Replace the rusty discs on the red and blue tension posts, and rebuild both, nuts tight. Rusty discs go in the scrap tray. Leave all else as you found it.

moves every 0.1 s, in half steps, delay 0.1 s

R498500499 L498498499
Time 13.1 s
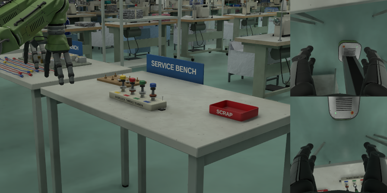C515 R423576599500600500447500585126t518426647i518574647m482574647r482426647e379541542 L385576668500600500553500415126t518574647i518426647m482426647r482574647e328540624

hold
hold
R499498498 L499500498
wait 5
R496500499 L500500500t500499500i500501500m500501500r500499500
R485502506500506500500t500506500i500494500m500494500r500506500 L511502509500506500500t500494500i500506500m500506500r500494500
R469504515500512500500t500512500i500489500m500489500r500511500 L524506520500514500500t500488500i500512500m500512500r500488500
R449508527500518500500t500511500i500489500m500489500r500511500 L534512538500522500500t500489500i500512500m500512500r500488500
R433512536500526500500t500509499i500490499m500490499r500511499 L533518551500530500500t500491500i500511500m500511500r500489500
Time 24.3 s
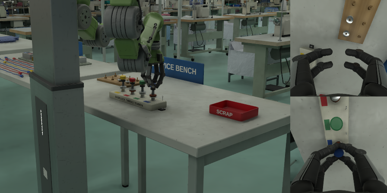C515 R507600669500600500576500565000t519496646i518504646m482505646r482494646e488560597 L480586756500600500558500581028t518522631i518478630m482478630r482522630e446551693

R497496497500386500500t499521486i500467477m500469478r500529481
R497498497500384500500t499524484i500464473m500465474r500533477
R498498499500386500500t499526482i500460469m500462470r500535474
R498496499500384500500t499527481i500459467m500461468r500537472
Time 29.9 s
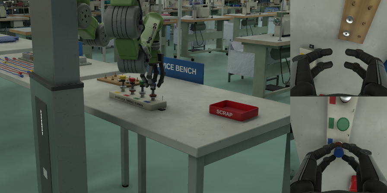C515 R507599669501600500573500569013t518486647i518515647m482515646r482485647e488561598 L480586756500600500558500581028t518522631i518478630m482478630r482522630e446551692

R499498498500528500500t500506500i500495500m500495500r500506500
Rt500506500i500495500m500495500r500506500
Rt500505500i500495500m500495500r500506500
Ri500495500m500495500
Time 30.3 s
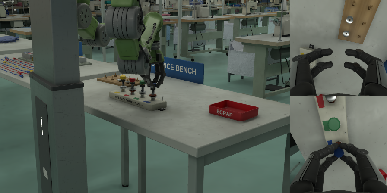C515 R507599669500600500584500554000t518494647i518509647m482510647r482492647e488562598 L480586756500600500558500581028t518522631i518478630m482478630r482522630e446551692

R499500498500496500500t500502499i500497499r500502499
R499500498500484500500t500514493i500482491m500482491r500519490
R499500498500464500500t500523486i500469480m500469480r500532479
R499498498500432500500t500532478i500458467m500459467r500543466
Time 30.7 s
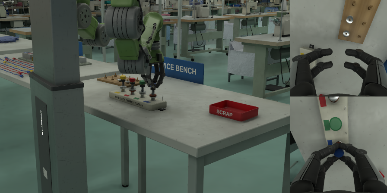C515 R507600669500600499577500564000t519498646i518505646m482506646r482495646e488562598 L480586756500600500558500581028t518522631i518478630m482478630r482522630e446551692

R499498498500402500500t500528480i500460469m500460469
R499496498501388502500t499525483i500464474m500466475r500536473
R499496498501386502500t499527480i500460469m500463471r500539468
R498496499502386499500
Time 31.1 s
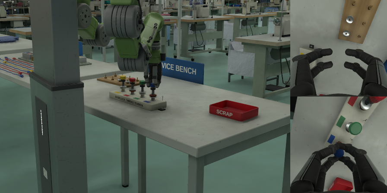C515 R507600668500600499522501598000t519499645i518505646m482504645r482497645e488560598 L480586756500600500558500581028t518522631i518478630m482478630r482522630e446551692

R498496499502386499500t499527481
R498496499500386500500
R498496499500386500500
R498496499500384500500
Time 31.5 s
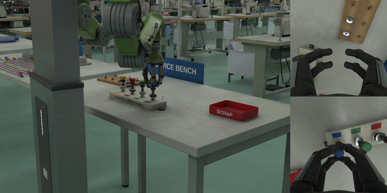C515 R507600669500600500435500576000t520499645i518506646m482504644r482496646e488556596 L480586756500600500558500581028t518522631i518478630m482478630r482522630e446551692

R497498497500384500500r500540468
R497498497500386500500
R497498497500386500500
R497498497500386500500
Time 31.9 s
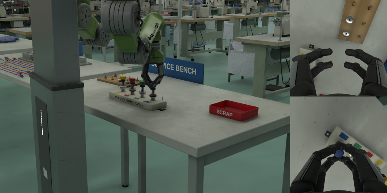C515 R507599669500600500400500504000t520500644i518507647m482503644r482496646e488552596 L480586756500600500558500581028t518522631i518478630m482478630r482522630e446551692

R497498497500386500500
R497498497500386500500i500459467r500541467
R497498497500386500500
R499498496500386500500
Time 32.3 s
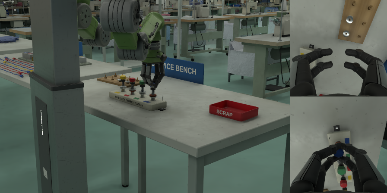C515 R507599669500600500429500429000t520501644i518507647m482502644r482496646e487549595 L480586756500600500558500581028t518522631i518478630m482478630r482522630e446551692

R499498496500384500500
R499498496500386500500m500464472
R499498496500386500500e499496498
R499498496501384502500r500542466
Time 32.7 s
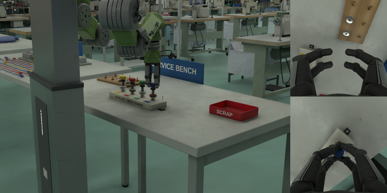C515 R507599669500600500504500400000t520501644i518509648m482503644r482495647e487546595 L480586756500600500558500581028t518522631i518478630m482478630r482522630e446551692

R499498496500384500500e500500500
R499498498500386500500
R499498498500386500500e500500500
R499498498500384500500e500502500
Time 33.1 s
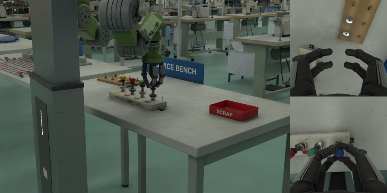C515 R507599669500600500577500436000t520501644i518509648m482503644r482494647e487545594 L480586756500600500558500581028t518522631i518478630m482478630r482522630e446551692

R499498498500390500500t498524483m500465473r500542466e500502500
R499498498500416500500t498516490i500466477m500474483r500532477
R499498498500446500500t499498499i500488492m500495496r500510492
R499498498500488500500t499485502i500505498m500511502r500492498
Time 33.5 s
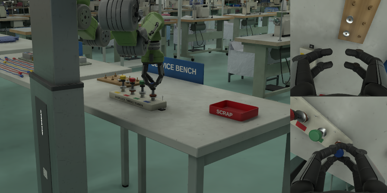C515 R507599668501600500600499492000t520501643i518508647m482502644r482495646e487545594 L480586756500600500558500581028t518522631i518478630m482478630r482522630e446551693

R499498498501526502500t499483503i500508500m500514503r500489500
R498496499501568502500t499484504i500511502
R497498497500598500500m500509502r500492502
R499500496499612498500t500498501m500503501r500497501
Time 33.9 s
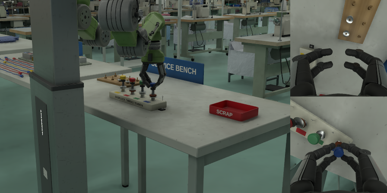C515 R507599669500600500588500452017t518483647i518516647m482515646r482485646e487547595 L480586756500600500558500581028t518522631i518478630m482478630r482522630e446551692

R499500498499614498500t500501500i500501500r500499500
R499498498500614500500
R499500498500614500500i500499500
R499500496500616500500
